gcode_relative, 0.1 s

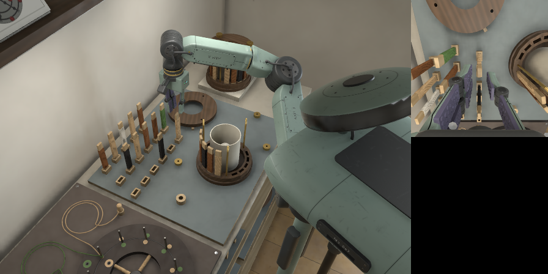R 707 92 1048, 0 0 -100, -90 -43 0, 24. Base. Camera -141 603 1916, 56 -42 -72, -60 -80 0

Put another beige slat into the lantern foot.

G91 G1 X-0.3 Y-0.2 Z-5.0
